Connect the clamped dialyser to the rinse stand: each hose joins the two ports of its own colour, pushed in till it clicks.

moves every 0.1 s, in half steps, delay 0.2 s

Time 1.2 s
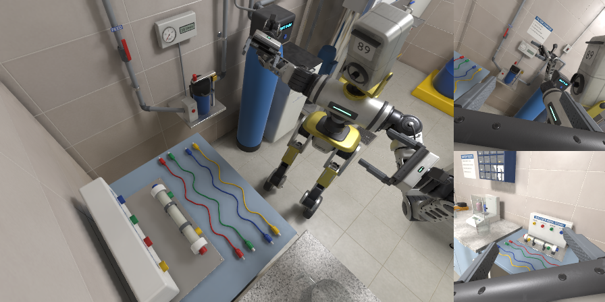C555 R535627440469507405410466527110e564683531 L611630348437507577570463561110e676689324

hold
R500496500 L500494500
R500482500e500482500 L500482500e500482500
R500466500e502466500 L500466500e500466500
R500452500e498454500 L500454500e500454500
R500446500e494448499 L500446500e498448498
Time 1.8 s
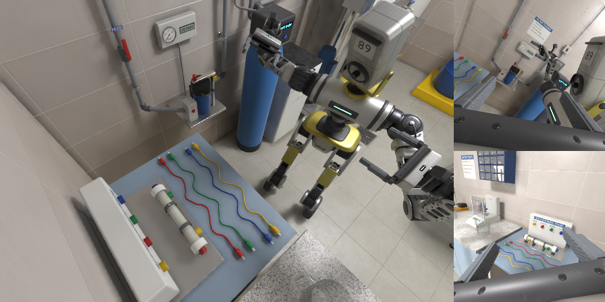C555 R535624440469507405410466527110e563681531 L610627348437507577570463561110e675687324

R500448500e494448499 L500446500e498448498
R500456500e498456500 L500456500e500456500
R500458500e500458500 L500460500e500460500
R500462500e502462500 L500462500e500462500
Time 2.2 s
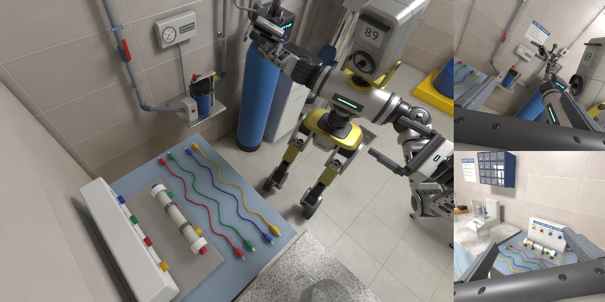C555 R535613440469507405410466527110e562670531 L611616348437507577570463561110e675677324

R500472500e510470502 L500472500e504470503
Re510486502
hold
hold
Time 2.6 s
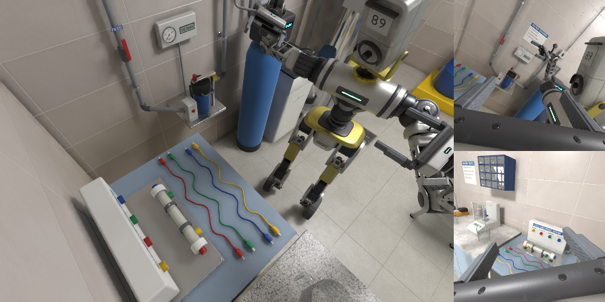C555 R535607440469507405410466527110e563662531 L610610348437507577570463561110e675669324

hold
hold
R500498488504500499500 L489502490498496498500
R496498473509500497500 L475508480497490493497
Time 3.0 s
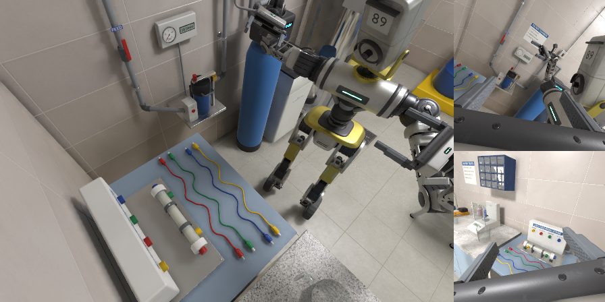C555 R535607440469507405410466527110e564662531 L610610348437507577570463561110e676669324

R493496452515498492500 L457518463494480489500
R492496436520498491497 L442524453492474487500
R491496424522500489500 L435526446490470484500
R490500420524500489497 L435528446491468482495
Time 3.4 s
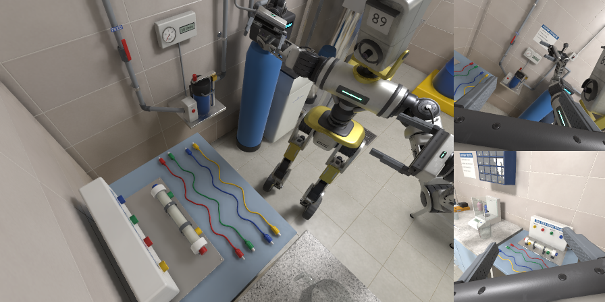C555 R534606433470516406408468524110e558655530 L604612342430513570561462569107e676667324

R490502420522500487500 L439528446491466482500
R490506420522502487500 L445530449491466482500
R492512420522504489500e407474364 L450530454491466482500
R494518420520506489496e436472375 L456530457490466484496
